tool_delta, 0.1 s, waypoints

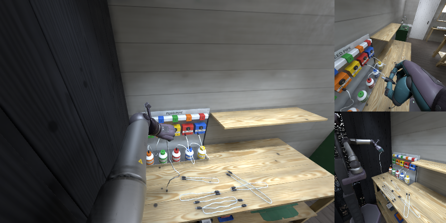R -5 401 482, -7 85 52, 99 0 12, 1, tips 18 35 106, 19 57 109, 7 45 62, -10 44 55, -22 42 50. Base. Camera 929, 0 47 88, 100 0 0

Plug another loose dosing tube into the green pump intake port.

R500499500500500500499t501517490i502484489m500500501r501499501l500500500 B500500500
